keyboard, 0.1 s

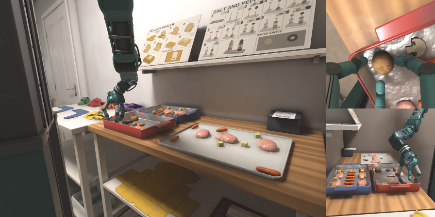R -280 225 900, -16 99 -3, 98 16 -8, 56, tips 0 -36 153, 32 19 153, -31 18 153. Base. Camera 270, -1 19 98, 100 5 0

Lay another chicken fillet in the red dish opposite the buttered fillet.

> d3 r11 s2 z3 thumb 0 -3 0 middle -2 1 0
